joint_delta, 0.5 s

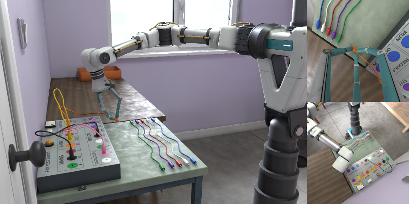R joints 101 55 -111 82 101 -89 23, 574 -453 47, -24 -2 -97, 97 2 -24, 12, tips 0 -24 200, 6 -2 196, -7 -2 196. Torso joints 314. Base. Camera 767 720 474, -31 -91 -29, -95 32 -1

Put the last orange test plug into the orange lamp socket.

R650555509645459435754515t500501500i477496490m523496490 B500500500
